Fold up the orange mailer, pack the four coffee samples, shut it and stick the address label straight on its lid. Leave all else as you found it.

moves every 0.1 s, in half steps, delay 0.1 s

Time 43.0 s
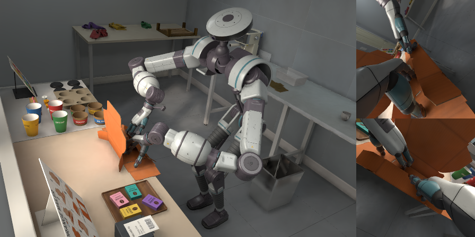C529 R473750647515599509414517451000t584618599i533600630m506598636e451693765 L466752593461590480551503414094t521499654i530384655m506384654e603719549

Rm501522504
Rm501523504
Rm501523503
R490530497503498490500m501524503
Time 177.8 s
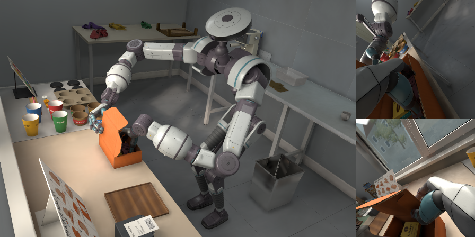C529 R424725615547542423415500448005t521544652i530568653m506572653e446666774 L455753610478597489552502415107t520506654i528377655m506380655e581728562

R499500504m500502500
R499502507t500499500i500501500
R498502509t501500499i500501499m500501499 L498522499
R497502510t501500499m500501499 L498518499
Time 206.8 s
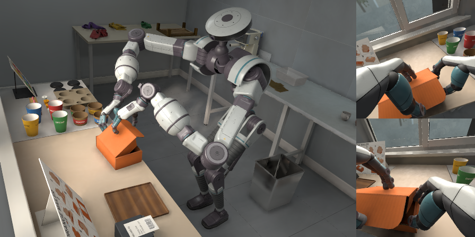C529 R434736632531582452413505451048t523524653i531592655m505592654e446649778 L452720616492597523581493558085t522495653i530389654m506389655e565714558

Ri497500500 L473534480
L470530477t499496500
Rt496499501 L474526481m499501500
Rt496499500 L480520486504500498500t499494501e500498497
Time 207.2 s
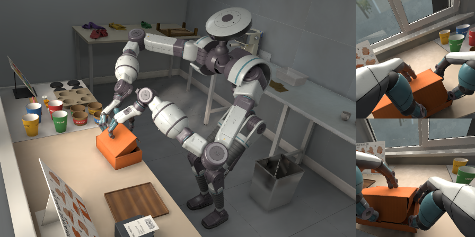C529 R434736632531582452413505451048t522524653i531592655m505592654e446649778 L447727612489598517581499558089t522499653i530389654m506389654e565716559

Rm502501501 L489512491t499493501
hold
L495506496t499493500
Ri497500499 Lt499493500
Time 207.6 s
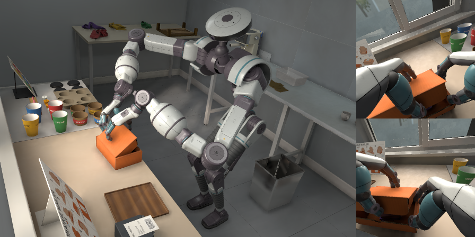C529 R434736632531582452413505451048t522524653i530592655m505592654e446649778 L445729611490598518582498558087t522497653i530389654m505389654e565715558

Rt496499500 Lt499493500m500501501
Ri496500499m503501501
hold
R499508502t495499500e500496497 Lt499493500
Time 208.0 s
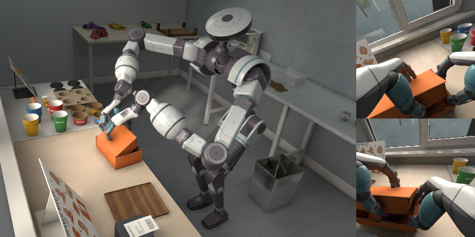C529 R434736632531582452413505451048t522524653i530593654m505592654e446649778 L445729611490598518582498558086t522495653i530389654m505389654e565715559

R495500506i496499500 L498508496
R487490515t495498500 L500508494500498500500m501502500
R477480530 L501510496
R470478538m500499499 L503514497499498502500
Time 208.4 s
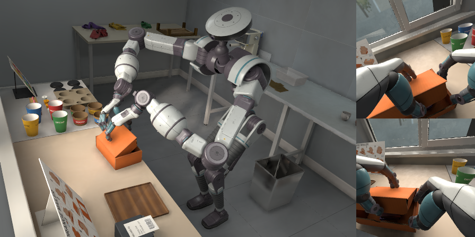C529 R433735634532582452413505451050t519523653i527592654m508594655e446647779 L445729610489598517581499558086t523495653i530389654m507388654e565715559

R474478530t502501500i502500500m498499499 L503516500498498506500t497493501m499503501
R484490518t504501500i503500500 L504520501496500507500m499504501
R493496505 L504522501498500506500
L506522500498500506500
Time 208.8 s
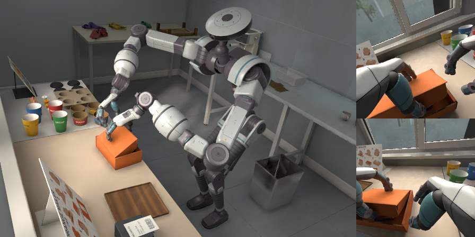C529 R429731640532582452413505451048t520523653i529592654m506592654e449643785 L446730611484598514581505559086t522495654i530389654m506387654e568716559

L504522498497500503500t499495500i500503500m499503500
L504520498t500494500i500505500
L503518500505498494500
L506514502508498491500t499495500
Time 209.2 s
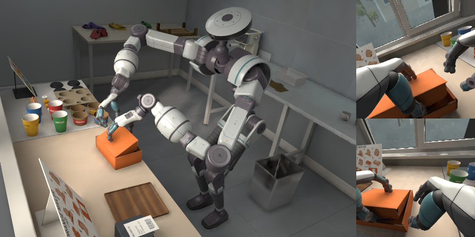C529 R429731640532582452413505452048t521524653i530592654m506592654e449643785 L447732611480597510581510558085t522495654i530392654m507387654e570718559

L510514503509500489500m499504501
L512514505510500488500
L512514505512500486500
L509514505513498485500t500495500
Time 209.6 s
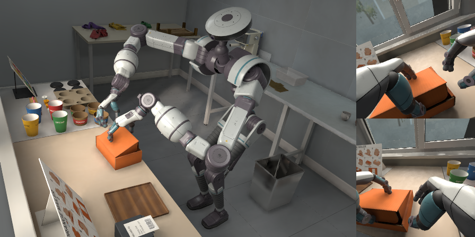C529 R429731640532582452413505451048t521524653i530592654m506592654e449643785 L448732612483598513581506558088t522494654i530392654m507380653e570718559

L509518505513498485500t500494500i500504500m498511501
L507518504513498485500t500494500i500504500
L506518502514500483500t500493500m498514501
L503518503514500483500t500492500i500503500m498516501
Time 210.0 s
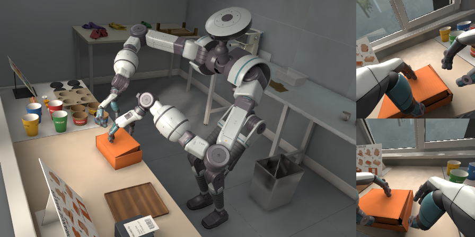C529 R429731640532582452413505451048t521524653i530592654m506592654e449643785 L449732613489598517581499559085t521491653i530396654m508376653e569718559

L503522503516498482500t500494500
L503524503516498482500t500496500i500500501m498516501
L502528501514498483500t501498500i500498500m498516502
Lt500507500i500492500m499505501
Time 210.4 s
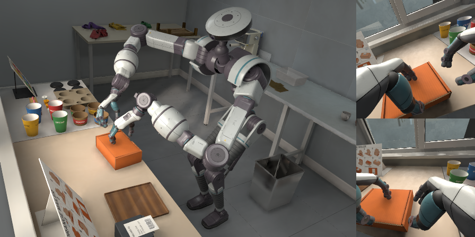C529 R429731640532582452413505451048t521524653i530592654m506592654e449643785 L450734613496597522581490558075t521487654i530397655m507386653e567718560

L503514503m499504502
L505514504506500492500m499504502
Lm499505502
Lm498507502
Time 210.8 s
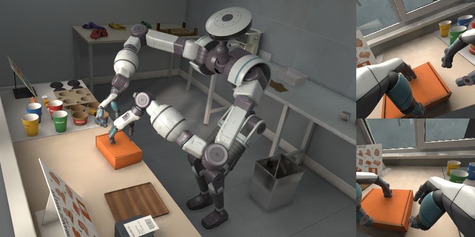C529 R429731640532582452413505451048t521524653i530592654m506592654e449643785 L450733613497597523580489558085t521494654i530390655m507386653e566718560

hold
L503514503t500498500i500503500m499505501
L503506503t500495500i500506500m499507501
L504492501t500492500i500509500m500510500e494494495
Re498492496 L507472495505498497500t500490500i500511500m500512500e493486489
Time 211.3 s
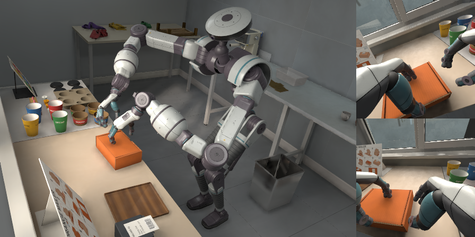C529 R429731640532582452413505451048t521524653i530592654m506592654e449643785 L450733613498597523580488558082t521493654i530392655m506388654e566717560

L513458482502498501500t500490500i500511500m500511500
R500498500 L528460464495500506500t500491500i500511500m500511500
R500502500502498501500 L544476443488500511500t500491500i500511500m500511500
R498500496502496501500 L558490426484500515500t500491500i500511500m500511500
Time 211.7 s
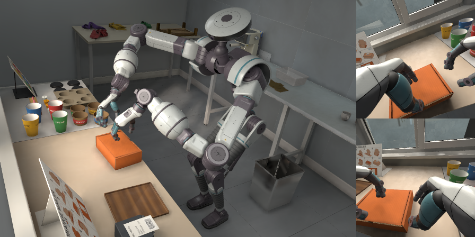C529 R428731640532582452413505452048t521524653i530592654m506592654e449642784 L453727610497597523580489559056t521481654i530406655m506402654e568715557

R496498492502490504500 L564500415483500517500t500491500i500510500m500511500e612486448
R492496488504480508500e493484481 L567502412484498518500t500490500i500505500m500510500e621482451
R490494484504472511500e491482474 L567502412484498518500t500495500i500504500m500505500e626480457
R487496481505468512500e489476464 L567504412483500517500t500496500m500503500e628476464
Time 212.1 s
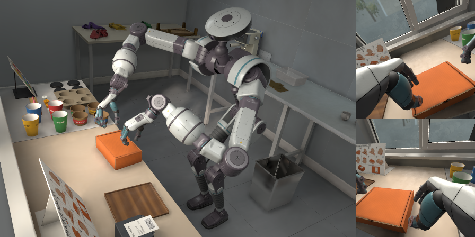C529 R427731639533584456417503445048t521524653i530592654m506592654e448640782 L465725592485598511580506560033t521470654i530418655m506416654e589712547

R487494478505466512500e487474460 L562504411482500519500t500498499e630470471
R485494477505466512500e489488464 L558506407482500519500t501489497i500507498m500504499e624464477
R485492477504466514500e489510472 L551508407483500517500t500498500i500500499m500501500e618460482
R487494478504464514500e491524477 L543508403483498517500t500495499i500503499m500502499e608458487
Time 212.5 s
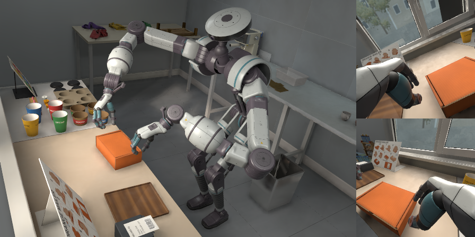C529 R425730635534587466430499429048t521524653i530592654m506592654e445636774 L476726576473596500578522558026t522466653i530420655m506419654e616706540

R487494478505464512500 L542510402482498519500t499503501i500496501m500499500e603456493
R487494478505464512500 L540512400482500519500e599456498
R488494480504464514500 L540512400483500520500m500499501e591456501
R490494478504464514500 L540512397483498520500e580458505
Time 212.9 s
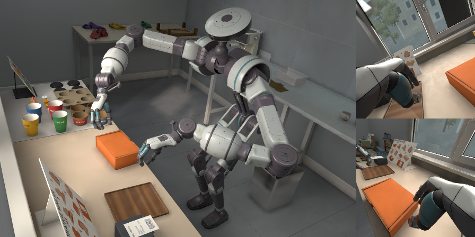C529 R422728631533592479453496412048t521524653i530592654m506592654e443641769 L486728552460591486574541554022t522463653i530421654m506420654e638696538

R490494478504466514500 L540512400482498519500e573462507
R488494477504466514500 L539512399482500519500e563466509
R488496480505464512500 L540514400482500519500e558476512
R488494480507464514500 L540512400482498519500e548488515
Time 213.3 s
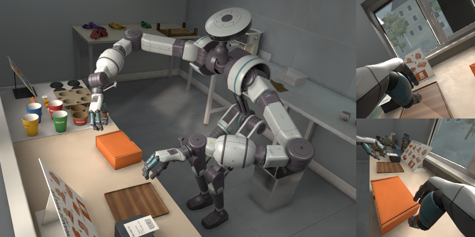C529 R420727626527596489477495403048t521524653i530592654m506592654e441646762 L494730531448582475567557548024t521464653i530420654m506420655e654688539

R488494477505466515500 L540512400482498519500e541502519
R490494478504466514500 L539512399482498521500e536518523
R490494478505466512500 L541512399482498521500e532536530
R488496480507466514500 L543512403482498519500
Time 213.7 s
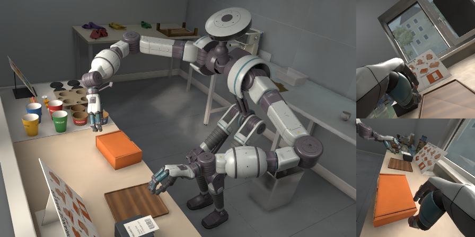C529 R417726622519598499503498400048t521524653i530592654m506592654e439648753 L501731509438570465558571540024t521464653i530420654m506420655e663687543

R488492477505466512500 L546510408482498519500
R490494481505464512500 L547508420483498517500e521598562
R491494479507464514500 L542508436487498512500
R490494478505466515500 L527502460492498509500
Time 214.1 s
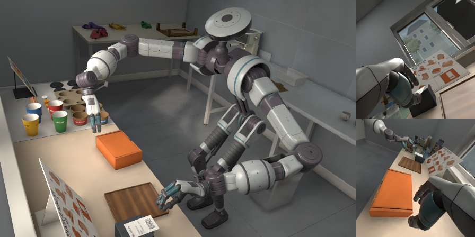C529 R414725618509599506529503404048t521524653i530592654m506592654e438649742 L510733490430557458548582531024t521464653i530420654m506420655e668702553

R488496480505466512500e500492445 L514502480
R489496482505468512500
R493494484504472511500
R496496489504480508500
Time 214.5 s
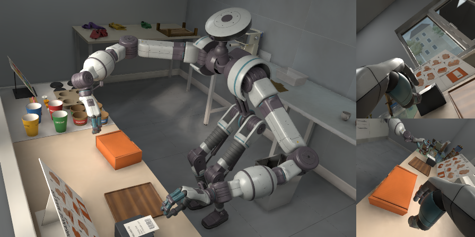C529 R412724614497599510551510414048t521524653i530592654m506592654e438648731 L514733484428553455545585528024t521464653i530420654m506420655e669710558

R497498495503488505500 L500500500
hold
R498500499
hold
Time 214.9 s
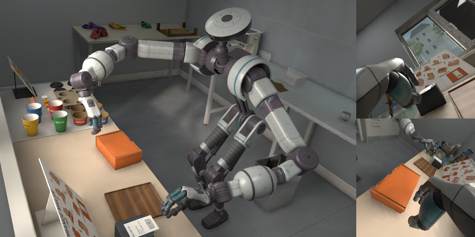C529 R411723613492599512559514420048t521524653i530592654m506592654e439648726 L514733484428553455545585528024t521464653i530420654m506420655e669710558

hold
L491506495
L482514490498502499500
L470522483498504499500
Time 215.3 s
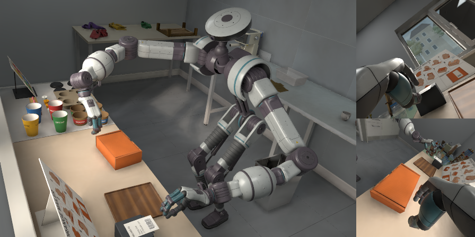C529 R411723613492599512559514420048t521524653i530592654m506592654e439648726 L513734483428553455545585528024t521464653i530420654m506420655e668711558

L461524478
L457520477500502500500
L461510478
L473502482
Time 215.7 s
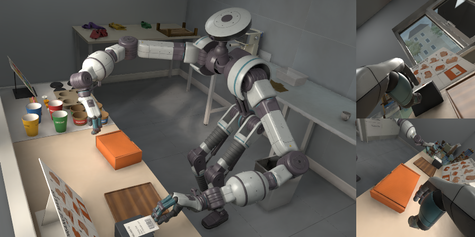C529 R411723613492599512559514420048t521524653i530592654m506592654e439648726 L506738480427553456546585527024t521464653i530420654m506420655e659717557

L482502490
L491500495
hold
hold
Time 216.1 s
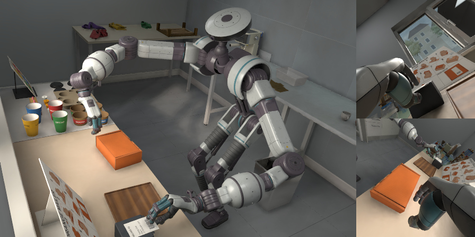C529 R411723613492599512559514420048t521524653i530592654m506592654e439648726 L501738477427553456546585527024t521464653i530420654m506420655e654718556

hold
Lt500497500i500503500m500504500
Lt500495500i500504500m500505500
Li500504500m500505500
Lt500496500i500504500m500506500
Lt500497500i500504500m500505500
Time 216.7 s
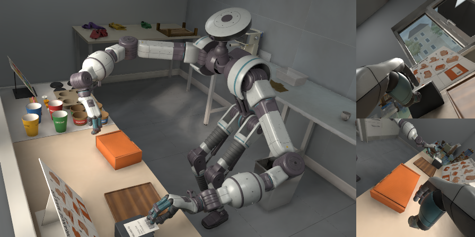C529 R411723613492599512559514420048t521524653i530592654m506592654e439648726 L501738477427553456546585527016t521460653i530423654m506424655e654718556

Lt500497500i500505500m500506500
Lt500496500i500505500m500506500
Lt500496500i500505500m500506500
Lt500496500i500505500
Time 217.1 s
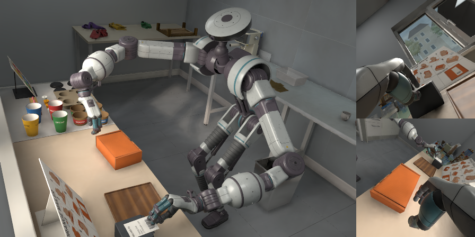C529 R411723613492599512559514420048t521524653i530592654m506592654e439648726 L501738477427553456546585527007t522457653i530428655m506430655e654718556

Lt500495500i500505500m500501499
Lt500498499i500501499m500503498
Lt500493498i500503499m500505498
Lt501490496i500505497m500506497
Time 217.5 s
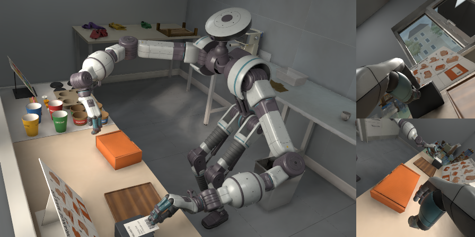C529 R411723613492599512559514420048t521524653i530592654m506592654e439648726 L502738477427553456546585527002t522455654i530433655m506432655e654718556

Lt501488496i500506497
Lm500506497
Lt501491497
L500502500m501507497
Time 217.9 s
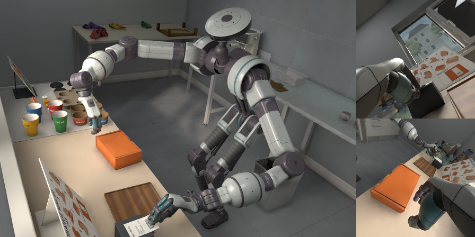C529 R411723613492599512559514420048t521524653i530592654m506592654e439648726 L501738477427553456546585526000t521453652i530433654m505433655e654718556

L501500498
L504492501
L507480504
L513460506502500501500
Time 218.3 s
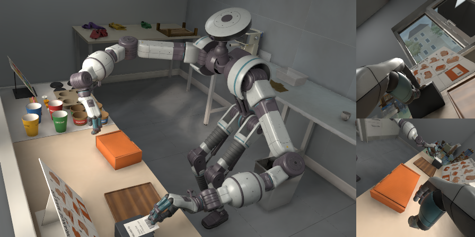C529 R410723613492599512558514420048t521524653i530592654m506592654e439648726 L501737477427553456546585526000t522452652i530433653m506433655e654718556

L518436510
L517422517
L511418528500498500500
L497436547e530394452
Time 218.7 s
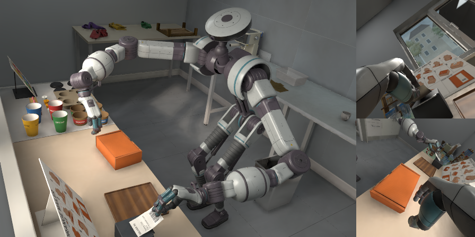C529 R411723613492599512559514420048t521524653i530592654m506592654e439648726 L505725479427553456545585527000t522451652i530433653m506436654e660711554

L480462570502498501500e512428468
L466484586502498501500e496466480
L457494597502498501500e482496490
L454500603502498501500e474516496
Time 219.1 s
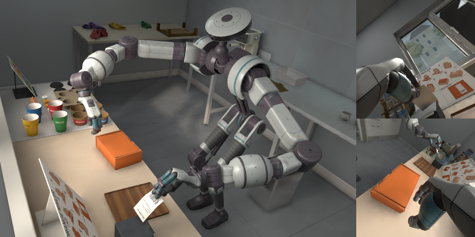C529 R411723613492599512559514420048t521524653i530592654m506592654e439648726 L502716493428553455544585528000t522451652i530433653m506436654e664695547

L454500603502498501500
L454500603503498500500
L454500603e459548508
L454500603502498501500e455552509
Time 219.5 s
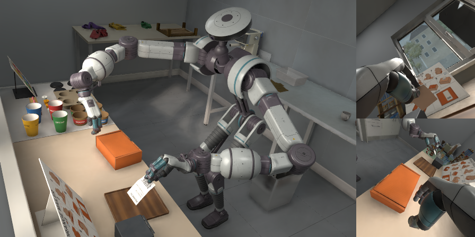C529 R411723613492599512559514420048t521524653i530592654m506592654e439648726 L494716511428552454543585530000t522451652i530433653m506436654e658701547

L454500603e449558514
L454500603e443562520
L454500603502498501500e440566525
L456500601e434568531
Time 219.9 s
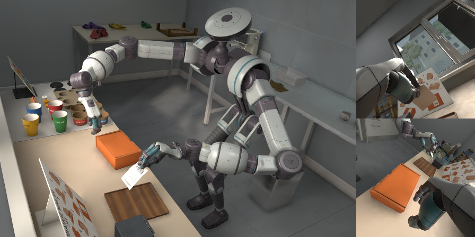C529 R411723613492599512559514420048t521524653i530592654m506592654e439648726 L484716533429553454542585531000t522451652i530433653m506436654e647713550

L454500603502498501500e430568535
L454502603e427568540
L454502603503498500500e423566545
L454502603i499506498m500503499e422564549
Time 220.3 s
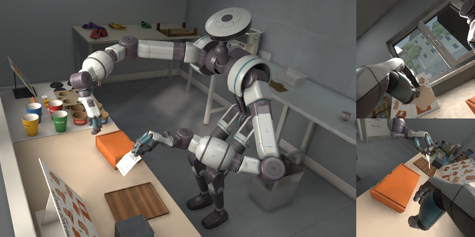C529 R411723613492599512559514420048t521524653i530592654m506592654e439648726 L474715557429552453541585533000t522451652i530433653m506436654e633727557

L454498603502498501500e419560555
L456500604e418558559
L456500604502498501500e419554565
L454502603e418548569
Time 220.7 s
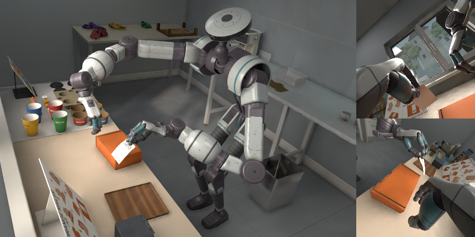C529 R411723613492599512559514420048t521524653i530592654m506592654e439648726 L465715576430553452540585535000t522451652i529434654m506436654e616740568

L454500603502498501500e418544572
L457502600e421538572
L458500596500498500500e426532571
L464500580e440522562
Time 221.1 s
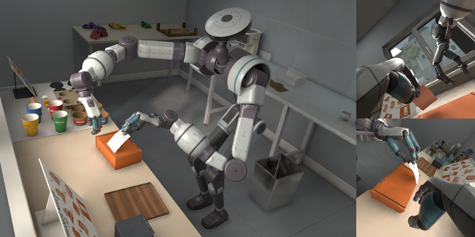C529 R411723613492599512559514420048t521524653i530592654m506592654e439648726 L456715598430553452539585536000t522451652i529434654m506436654e599750583

L475500557e457514545
L487502531502500501500e476506525
L495502512e491502511
Le497498503
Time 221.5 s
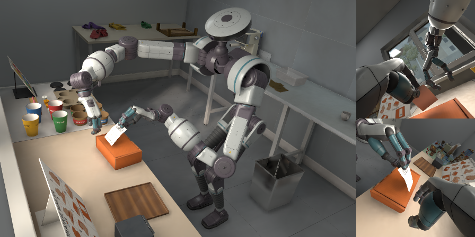C529 R410723613492599512559514420048t521524653i530592654m506592654e439648726 L449715613431552451538585537000t522451652i529434654m506436654e589754593

hold
hold
L500502500495502496500
L500506500492506494500
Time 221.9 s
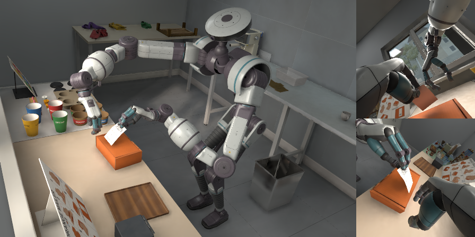C529 R411723613492599512559514420048t521524653i530592654m506592654e439648726 L449715614430552451538585537000t522451652i529434654m506436654e589754594

L498510499486512488500
L500516497482514487500
L503526500485512490500e518482463
L506536502492508494500e521492478
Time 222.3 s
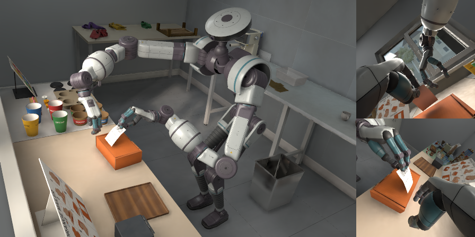C529 R411723613492599512559514420048t521524653i530592654m506592654e439648726 L449717614431552451546585526000t522451652i529434654m506436654e591751588

L508540506497504497500e522502495
L511542509e525508505
L511538509e520508507
L510534506e518506507
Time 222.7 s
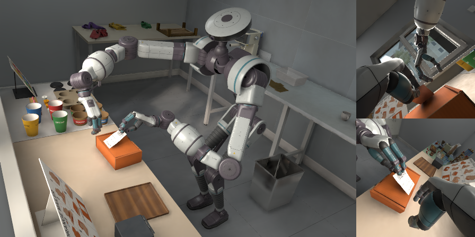C529 R411723613492599512559514420048t521524653i530592654m506592654e439648726 L451725615430553451549584521000t522451652i529434654m506436654e596751586

L506526505
L505516504
L503508503
hold
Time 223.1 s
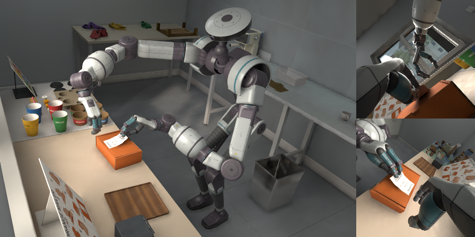C529 R411723613492599512559514420048t521524653i530592654m506592654e439648726 L452731616430553451549585521000t522451652i529434654m506436654e599752587

hold
R517504499
R535510496
R559516495e500494516
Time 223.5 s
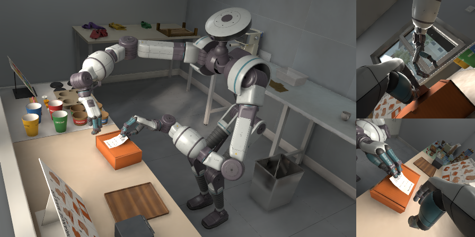C529 R412723613492599512558514420048t521524653i530592654m506592654e439648727 L452731616430553451549584521000t522451652i529434654m506436654e599752587

R575520493e500494518
R580520492e500496516
R573522494e499502510
R551518496e501502508
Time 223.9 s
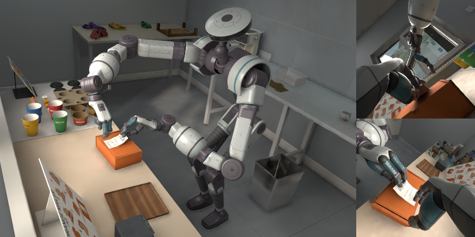C529 R426727611491599512558515420048t521524653i530592654m506592654e438647729 L453731616430553451549584521000t522451652i529434654m506436654e599752587

R528520498e500506503
R510522498498500499500
R503528500
R498522499
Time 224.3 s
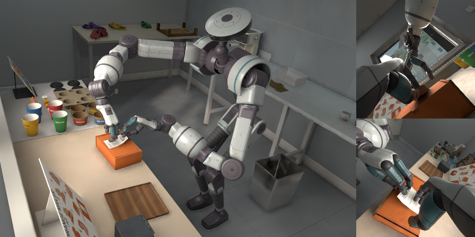C529 R433731611491599512558515420048t521524653i530592654m506592654e438648730 L453731616430553451549584521000t522451652i529434654m506436654e599752587

R499518502i500501501
R499516502i500502501
R497516503i500503501
Ri500504501
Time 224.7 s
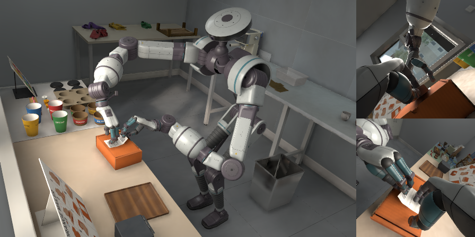C529 R433733610492599510559513420047t521524653i530589654m506592654e438650730 L452732616430553451549584521000t522451652i529434654m506436655e599752587

Ri500505501
Lt500495498i500505498
R497514503i500506501 L497492500t500498500i500502500m500501500
R497512503i500506502 L496486499t500501500i500499500m500499500
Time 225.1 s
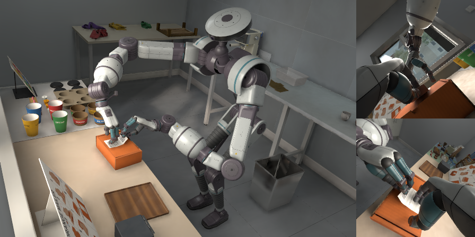C529 R433733610493599510559512420047t521524653i530590654m506592654e438651730 L452732616431553451549584521000t522451652i529434654m506436655e599752587

Ri500507502 L491480498
L491480498t500499499i500498500m500498500
Ri499507501 L494484498t500498499i500498500m500498500
L496488499t501498498i500496500m500496500
